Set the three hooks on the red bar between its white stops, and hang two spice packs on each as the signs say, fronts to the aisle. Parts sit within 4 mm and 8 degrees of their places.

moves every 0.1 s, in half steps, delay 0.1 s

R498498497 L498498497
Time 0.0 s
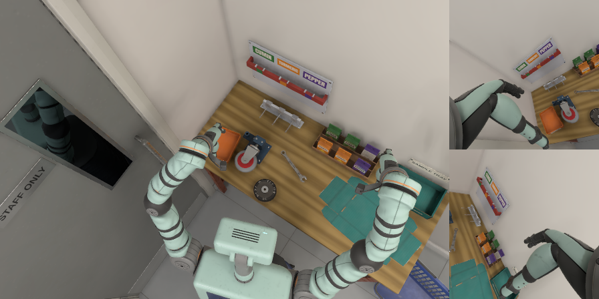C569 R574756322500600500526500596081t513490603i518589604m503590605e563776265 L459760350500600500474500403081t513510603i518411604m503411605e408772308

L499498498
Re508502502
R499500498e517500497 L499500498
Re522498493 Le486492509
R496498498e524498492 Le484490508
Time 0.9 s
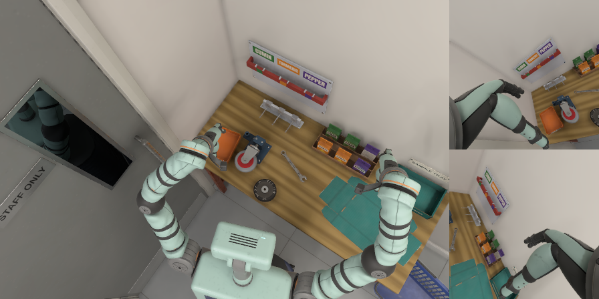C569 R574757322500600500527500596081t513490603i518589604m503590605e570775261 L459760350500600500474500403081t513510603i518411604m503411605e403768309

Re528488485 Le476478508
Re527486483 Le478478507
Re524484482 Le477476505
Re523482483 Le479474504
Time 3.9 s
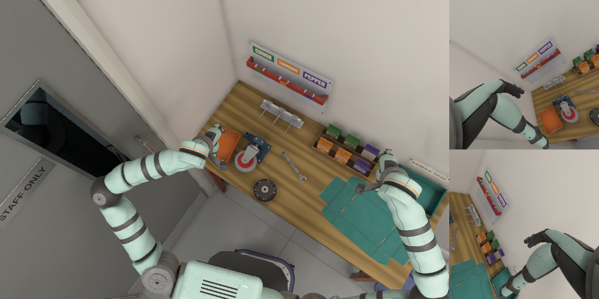C569 R574757322500600500527500596081t513490603i518589604m503589605e589748237 L459760350500600500474500403081t513510603i518411604m503411605e382736309

Ri496500500m501453476
Ri496500500m502457463
Rm502475466
hold
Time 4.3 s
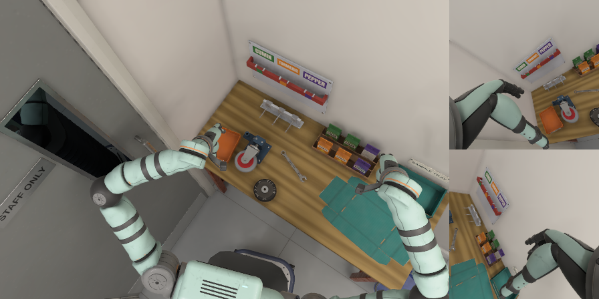C569 R574757322500600500527500596062t513490603i514589604m505541578e589748237 L459760350500600500474500403081t513510603i518411604m503411605e382736309

Rm500498493
Rm500499495
R494498499t500503501i500496501 L498500497502500499500
R489508502502502499500t500509501i500490501 L497514499506500499500
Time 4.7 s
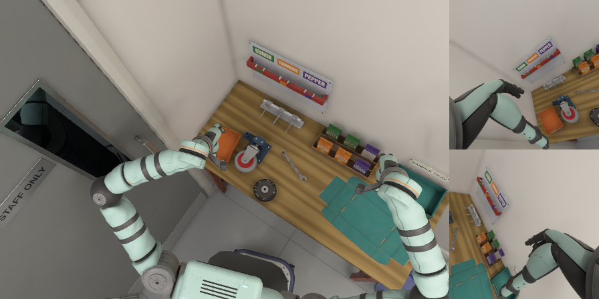C569 R574757322500600500527500596060t513489603i513588604m505537565e589748237 L459760350500600500474500403081t513510603i518411604m503411605e382736309

R480524510502504499500t500511501i500488501 L498532504512498497500
R466544521503506498500t500512500i500491499 L499560506521496496500
R453564530504508495500t500511500i500492499 L499588510527494495500
R442580536504510495500t500512500i500490500 L499608513533492493500
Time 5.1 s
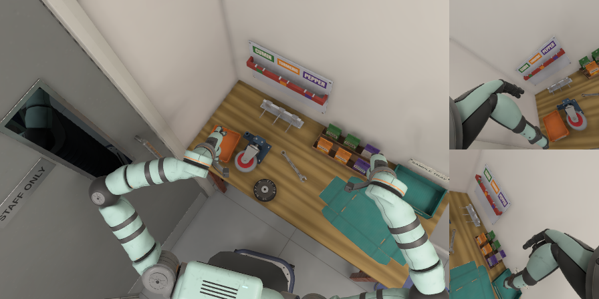C569 R569765325501600502530498595041t513502604i513574605m505536562e589749239 L459771352502599513476513404081t513510603i518411604m503410605e379739310

R438588541505510497500t500513500i500487500 L499616513537492491500
R437590542505510497500t500512500 L500620512540494492500
R438590541505512497500i500495500 L503620512538494493500
R437590539507512496500t500501500i500498500 L503616512537492491500
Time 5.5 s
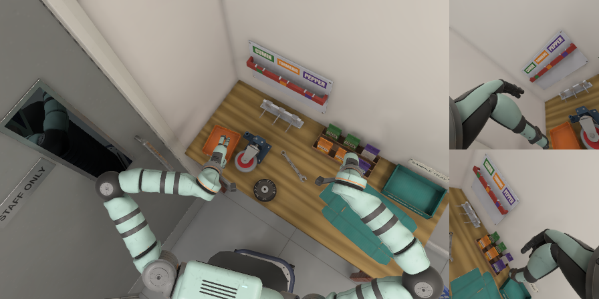C569 R557782334505600504537494593023t513514605i513563605m505536562e588752248 L459794355505593537482537409081t513510603i518411604m503410605e379749316

R437590539507510496500t500499500 L504606510537494491500
R437590539505510497500t501507498i501490498m500500499 L503586508531496493500
R437590539505512497500t500502500i500499500m500501500 L500562504520496494500
R437588539507512496500t500508499i500492499m500500499 L498532501512498497500
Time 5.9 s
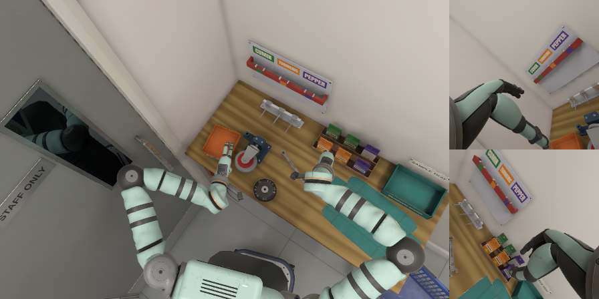C569 R542806345509599508545489588015t513519604i514557605m505536562e582756265 L460819359508579561489561422081t513510603i518411604m503410605e386767327

R437588539507512496500t499498501i499504501m500500501 L499510498e498532504
R437590539507512496500
R438590541507510496500
R440590540507510496500
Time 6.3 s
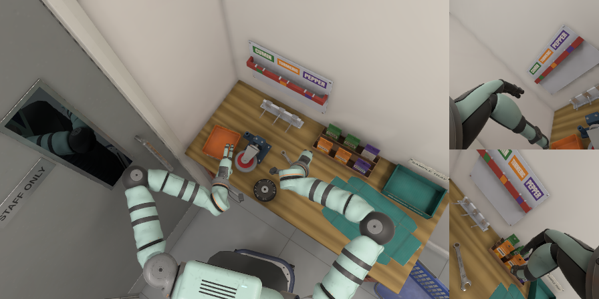C569 R528827354513599511553484583015t513520605i513559605m505536562e569764283 L460822359509577564490564424081t513510603i518411604m503410605e387775328

R445582537505510497500
R457564529505508497500
R472542520505506497500 L501496497
R486522509
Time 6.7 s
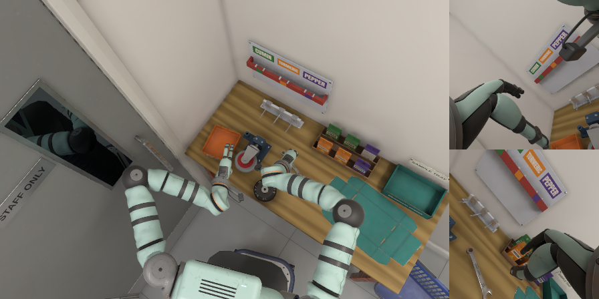C569 R517844362517598513558480579017t512519605i513560606m505536563e554777295 L460822360509577564490564424081t513510603i518411604m503410605e387775328

R496506500
hold
hold
hold
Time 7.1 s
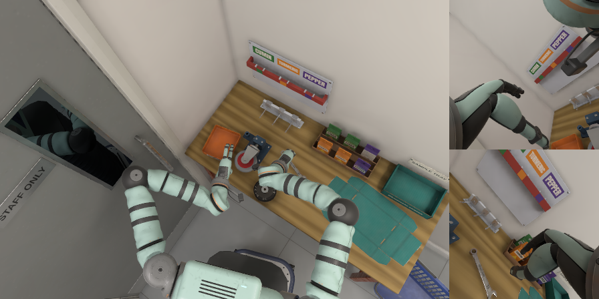C569 R516846363517598514558479578017t512519605i513560606m505536563e551780296 L460822359509577564490564424081t513510603i518411604m503410605e387775328

hold
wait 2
L501494494
R501494494
hold
